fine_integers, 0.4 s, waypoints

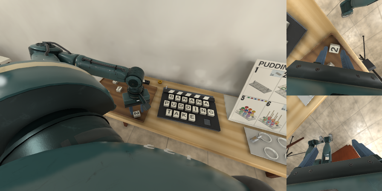R 307 -300 246, 0 1 -100, 0 -100 -1, 110. L 292 306 48, -1 1 -100, -88 48 1, 42. Base. Head 45 47. Camera 86 56 509, 48 48 -74, 70 -71 0
30679,-30025,24607,-31352,4,-17,11000,29156,30568,4777,16050,-26987,-212,4219,0,0,0,7822,8257

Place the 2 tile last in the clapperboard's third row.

30682,-30027,24604,-31351,4,-16,11000,29197,30796,2646,16173,-26894,-234,4219,-12,3,1,7819,8257
